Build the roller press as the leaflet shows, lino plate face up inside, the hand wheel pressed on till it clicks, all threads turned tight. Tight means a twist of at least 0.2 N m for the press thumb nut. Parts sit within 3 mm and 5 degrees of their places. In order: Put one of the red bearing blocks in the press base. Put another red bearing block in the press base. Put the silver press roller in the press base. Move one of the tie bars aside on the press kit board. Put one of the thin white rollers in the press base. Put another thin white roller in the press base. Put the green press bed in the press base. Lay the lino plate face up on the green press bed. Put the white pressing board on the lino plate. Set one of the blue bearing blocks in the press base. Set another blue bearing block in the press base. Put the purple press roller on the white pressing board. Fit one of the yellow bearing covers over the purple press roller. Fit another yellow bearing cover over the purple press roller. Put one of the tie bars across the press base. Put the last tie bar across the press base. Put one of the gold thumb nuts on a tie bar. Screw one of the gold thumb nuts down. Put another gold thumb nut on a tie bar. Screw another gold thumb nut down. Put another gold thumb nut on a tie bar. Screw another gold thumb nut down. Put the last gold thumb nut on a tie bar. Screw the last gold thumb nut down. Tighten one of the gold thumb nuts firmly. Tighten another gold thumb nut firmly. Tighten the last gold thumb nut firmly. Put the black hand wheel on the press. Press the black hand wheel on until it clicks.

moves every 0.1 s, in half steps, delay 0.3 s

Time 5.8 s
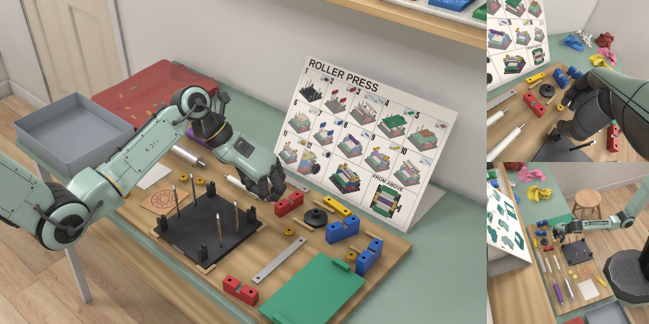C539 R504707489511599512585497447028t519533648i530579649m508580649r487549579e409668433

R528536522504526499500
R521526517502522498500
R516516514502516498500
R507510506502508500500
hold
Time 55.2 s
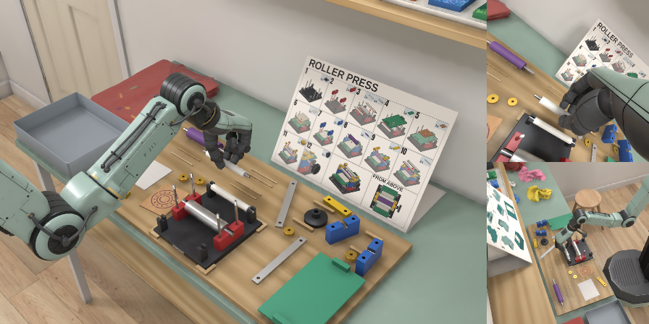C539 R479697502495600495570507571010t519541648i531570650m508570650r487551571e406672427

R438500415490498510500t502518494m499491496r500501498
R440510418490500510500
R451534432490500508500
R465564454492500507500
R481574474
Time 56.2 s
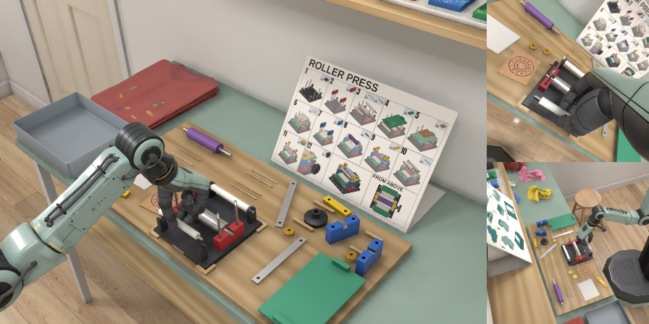C539 R457712472486598485568521570009t519541648i530569650m508570649r487551568e384678406

R500512502500502500500
R502524502
R502522500
R502516500
R500514500
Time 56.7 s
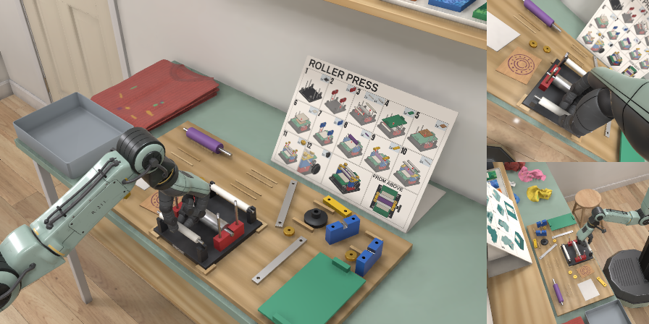C539 R457714472485598485569521570009t519541648i530569650m508570649r487551568e384678406

R500514500
R500508500
hold
hold
R500502500t502514496i499492497m500494497
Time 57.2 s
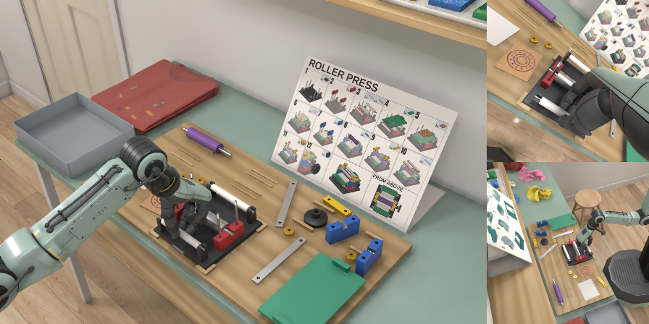C539 R457719473485598485569521570009t519541648i530569650m508569649r487551568e383678405

Rt500505499i500497499m500498499
Rt500499500i500501500m500501500
hold
Ri500501500m500501500
Rt500500499i500501500m500501500
R500494500t500498500i500503500m500503500
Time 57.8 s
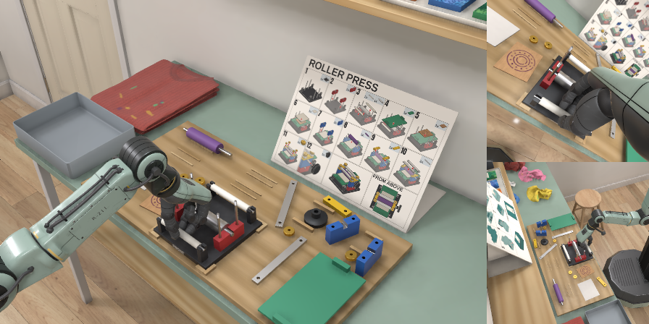C539 R457719473486598485569521570013t519538649i531570650m508571650r487551568e383678405

R500484500t500493500i500509500m500507500r500499503
R500480500i500509500m500508500r500498507
R500484500t500496500i500506500r500497508
Rr500499507
R500496500r500499505
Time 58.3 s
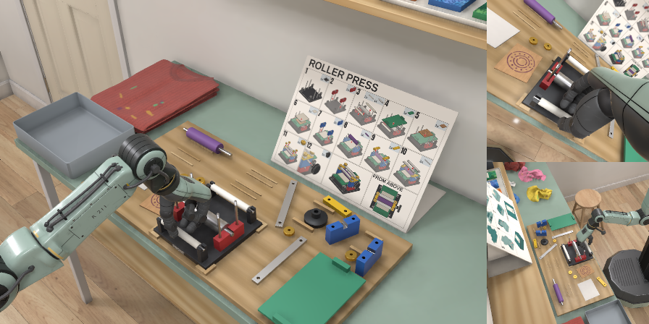C539 R457717473486598485569520570023t519534649i531576650m508576649r487551570e383678406

Rr500500503
hold
Rt500501500
R500490500e500490500
R500474500e500474500
R500460500e500462500
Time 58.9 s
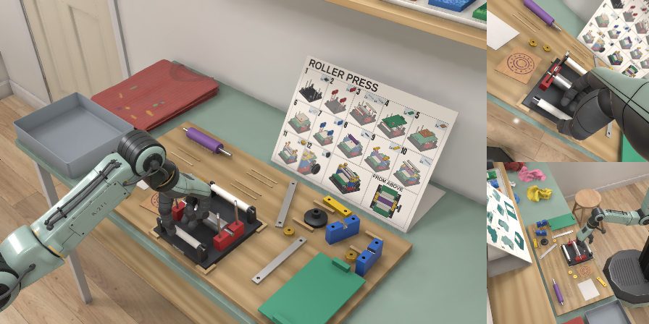C539 R457715473486598485569521570029t519532649i531580650m508580650r487548579e384678406

R500452500e502458500
R500450500e502458502
R500456500e500458500
R500466500e498458498
R500484500e497470497
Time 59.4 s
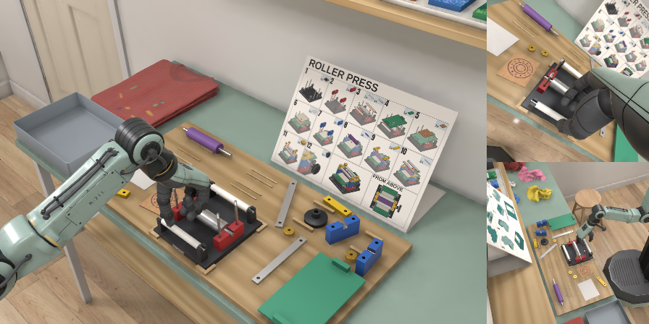C539 R457707473486598485569521570028t519533649i531580650m508580650r487548579e384671406

hold
hold
hold
hold
R502486500t500498500i500501500m500501500
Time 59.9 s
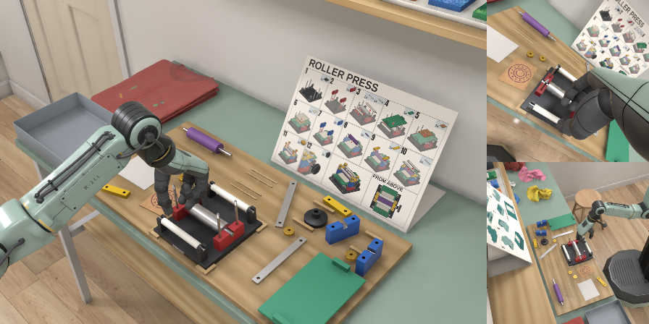C539 R457700473485598485569521570028t519533649i531580650m508580650r487548579e383662406

R502470498500502500500t500495500i500505500m500505500
R512458492500510498500t500492500i500508500m500508500
R526456485498518498500t500490500i500510500m500510500
R542474476499526496500t500489500i500510500m500511500
R553500470499534496500t501489500i500511500m500511500
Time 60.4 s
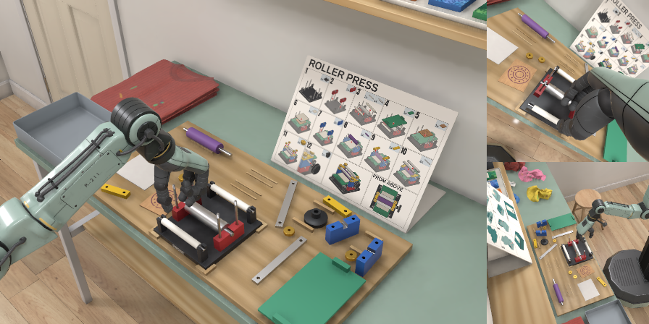C539 R457697472486598485569521569032t519531649i531581650m508582650r487548579e384663407

R558518467501538494500t501489500i500511500m500511500
R560526468499538494500t500489500i500511500m500510500
R558530465499538494500t500488500i500511500m500511500
R558530467500538492500t500488500i500511500m500511500
R558532467500538492500t500489500i500511500m500511500
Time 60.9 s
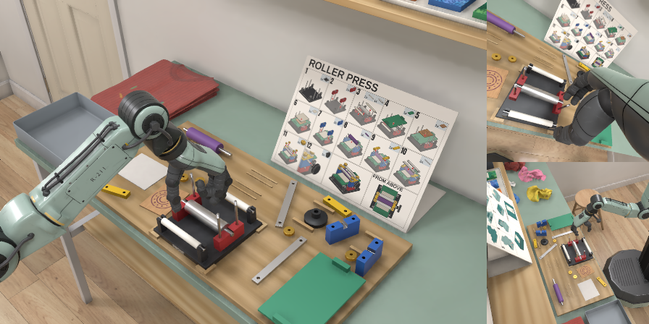C539 R469693466486598490586518548065t520515649i531598650m508599650r487548579e387662408

R558530467499538494500t500489500i500510500m500511500
R558530465499538494500t500489499i500508500m500511500
R558530467498538491500t500491499i500508499m500510500
R558532467498538491500m500506500
R558530467500538492500i500503499
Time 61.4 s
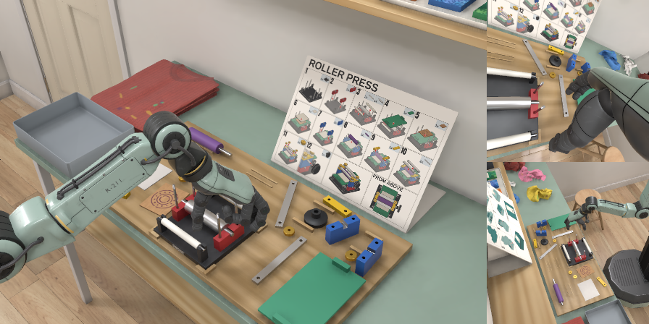C539 R485701457487599494598513515101t519496649i531617650m508616650r487548579e391662409

R558530467500536492500
R558530467499538494500
R558530469499538494500
R558530469500538492500
R558530467500538492500
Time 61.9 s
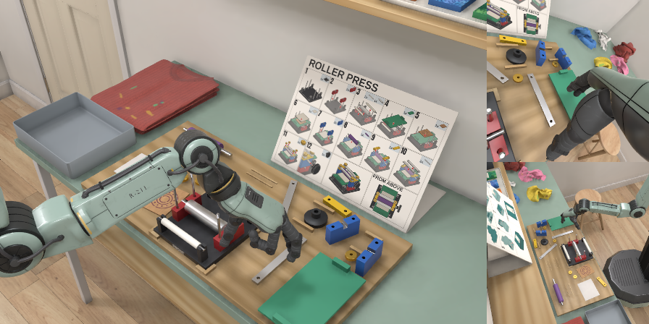C539 R501709448492600498597508479115t519487648i531625649m508626650r487548579e399660412

R556530469499536494500
R553528470499534494500
R549524473499532494500
R535518481499524496500
R523512488499516496500
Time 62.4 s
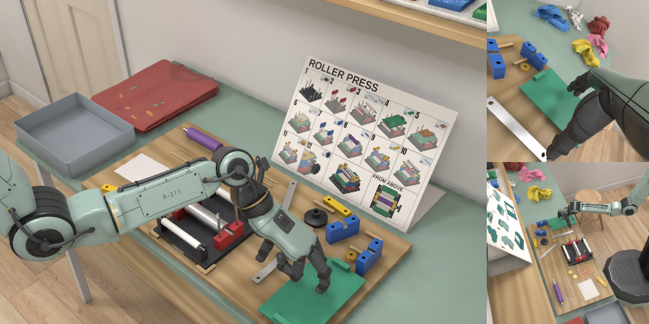C539 R517717439496600500584503446115t519487648i531625649m508626650r487548579e412656417

R511504494
hold
hold
hold
Rt500494498i497510496m497510499
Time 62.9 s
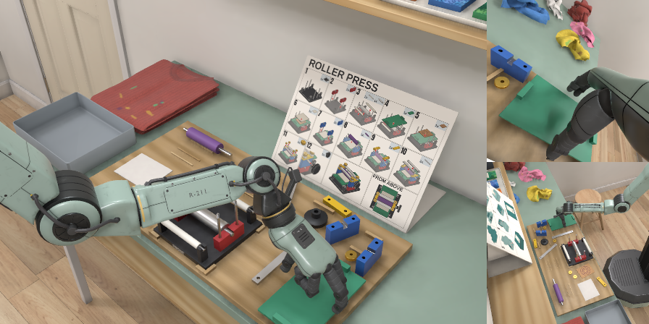C539 R526722434500600500572500430115t519487648i531625649m508626650r487548579e422651420

Ri498512495
Ri498511496m498508499
hold
hold
hold
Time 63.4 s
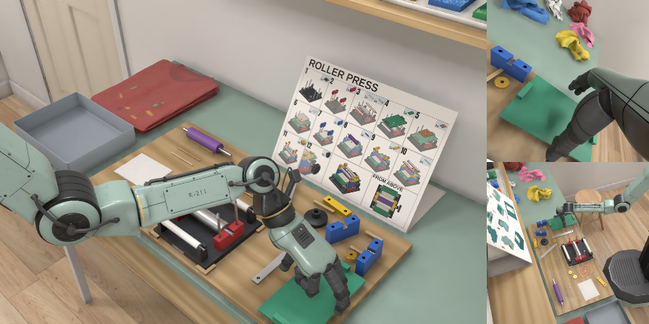C539 R526722434500600500572500431115t519483646i529633646m506634649r487548579e422651420

hold
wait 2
R500518500
R500536502
R500536502
R500526500
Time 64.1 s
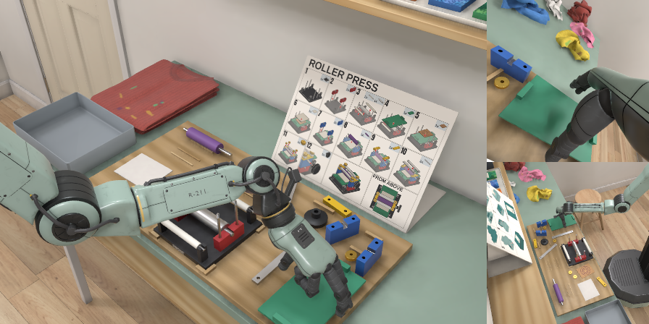C539 R526722434500600500572500431115t519482646i528637644m505636649r487548579e422651420

R500514500
hold
hold
hold
Rt500507502i502487505m503488501
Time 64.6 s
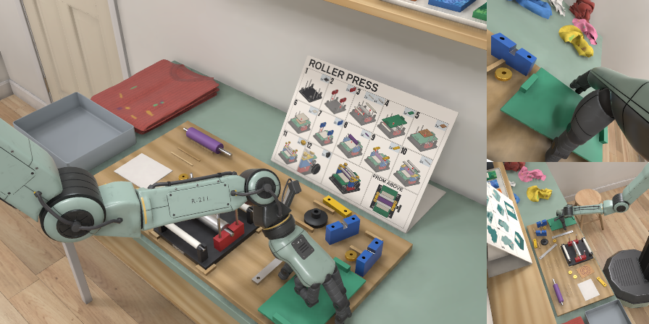C539 R526729434500600500572500431115t519482646i528637644m505636649r487548579e424650420

Rt500510503i502484506m503485501
hold
Rt500506502i501500500m501496500
Rt501512504i500499501r500500499
Rm499501500r500500497
Rm499500501r500500496
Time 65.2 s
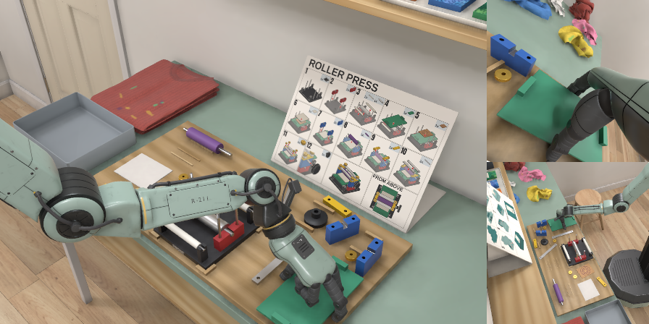C539 R526729434500600500572500431115t519484646i530624650m508623650r487548579e424650420

R500502498i500495502m499497501
Rt501509502i500494502m500496501r500500497
Rt501510503i499493503r500500497
hold
R500500500t501512503i499492503m500495501r500501497
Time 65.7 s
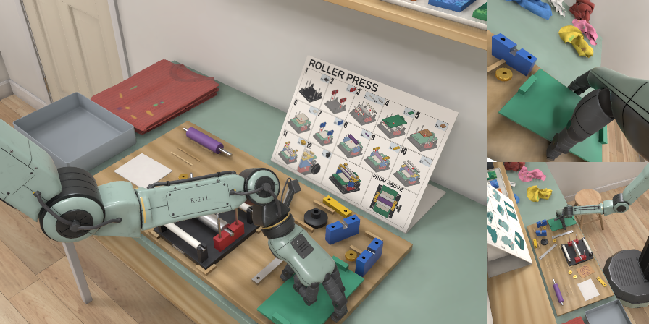C539 R526729434500600500572500431115t519488648i531627649m508626649r487549576e424650420

R500486500
R500466500t501513503r500501497
R500436502
R492416507r500501498
R475414523
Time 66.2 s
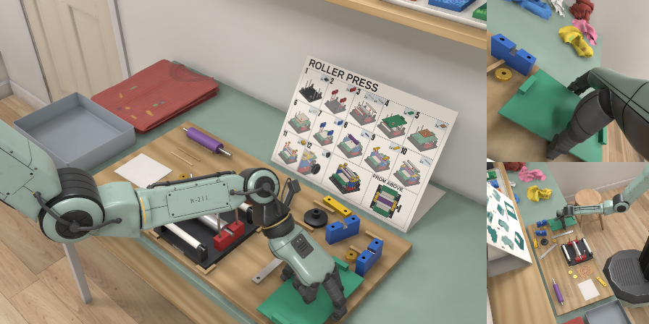C539 R526728434500600500572500431115t520488648i530626649m508625650r487549571e423651420

R457424540t500512503r500501498
R441444557
R429464567
R424474572
R424476572
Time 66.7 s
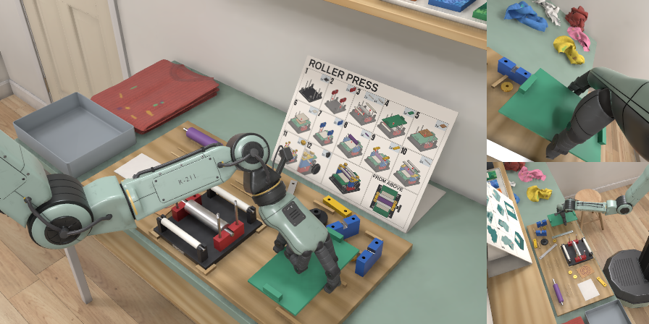C539 R521709439501600500572500431115t520489648i530626649m508625650r487551568e417653420

R424476572
R422476571
R424476572
R424476572
R424476572
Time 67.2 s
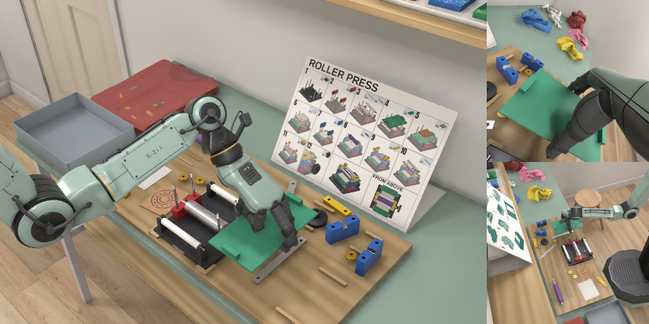C539 R498700459501600500572499431115t520488648i530626649m508625650r487551567e406656425

R426482570
R429502567
R434528560
R459562540
R482582519
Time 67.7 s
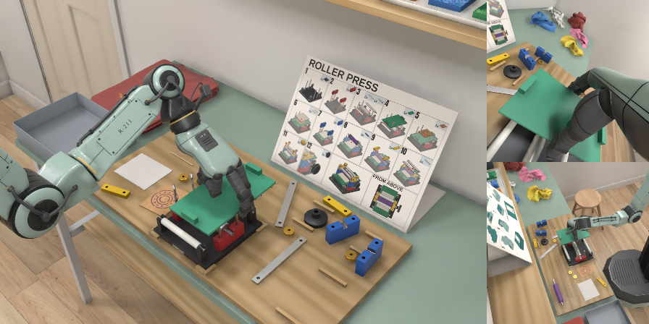C539 R480695477501600500572499431115t520488648i530626649m508625650r487551567e401656430

R495574503
R500552500t499512503i500492503m499495501r500501500
R500526500
hold
hold
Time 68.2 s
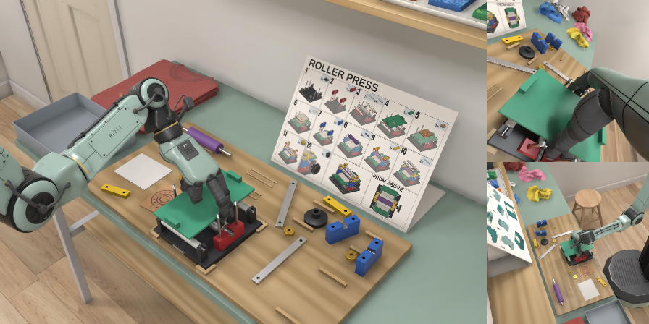C539 R470711486500600499572499431115t520488648i530626649m508625650r487551567e398656432

hold
hold
hold
R500504498501502496500
R500508498503504495500
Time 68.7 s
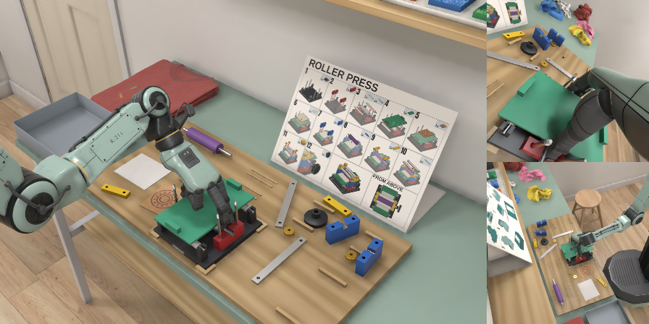C539 R470714486500600500572500431115t519487647i530625649m507624650r487552567e398656432

R500512498503502497500
R500512498
hold
R498502500t502513503i500494502m500497500
hold
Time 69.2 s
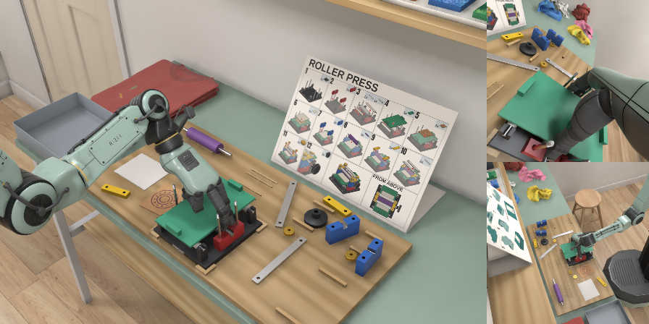C539 R471716486503600502571499430115t519487647i530625649m508624650r487552567e397657431

hold
R500500500t500509502i500495501
Rt500503501i500498501m500499500
Rt500499500i499500500m500501500
Ri500501500m500501500
